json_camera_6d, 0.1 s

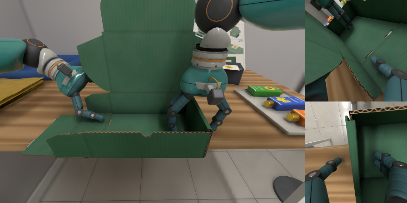R 103 58 330, 0 86 50, -100 -2 2, 78, tips 0 -45 144, 12 50 147, -12 50 147. L -124 8 385, 81 58 12, -53 80 -26, 69, tips 0 43 144, 12 -43 146, -12 -43 145. Base. Head 0 30. Camera 241, 0 -87 -50
{"right": {"position": [0.103, 0.058, 0.330], "rotation": [-0.027, 0.503, -0.864, -1.000, -0.016, 0.022], "gripper": 0.078, "thumb": [0.000, -0.045, 0.144], "index": [0.012, 0.050, 0.147], "middle": [-0.012, 0.050, 0.147]}, "left": {"position": [-0.124, 0.008, 0.385], "rotation": [0.246, -0.147, -0.958, -0.534, 0.804, -0.261], "gripper": 0.069, "thumb": [0.000, 0.043, 0.144], "index": [0.012, -0.043, 0.146], "middle": [-0.012, -0.043, 0.145]}, "base": [0.000, 0.000, 0.000], "head": [-0.001, 0.525]}

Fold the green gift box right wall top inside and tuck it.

{"right": {"position": [0.103, 0.058, 0.331], "rotation": [-0.027, 0.502, -0.865, -1.000, -0.016, 0.022], "gripper": 0.073, "thumb": [0.000, -0.044, 0.144], "index": [0.012, 0.045, 0.147], "middle": [-0.012, 0.045, 0.147]}, "left": {"position": [-0.124, 0.016, 0.388], "rotation": [0.245, -0.139, -0.960, -0.533, 0.808, -0.253], "gripper": 0.080, "thumb": [0.000, 0.055, 0.144], "index": [0.012, -0.043, 0.146], "middle": [-0.012, -0.044, 0.145]}, "base": [0.000, 0.000, 0.000], "head": [-0.001, 0.524]}
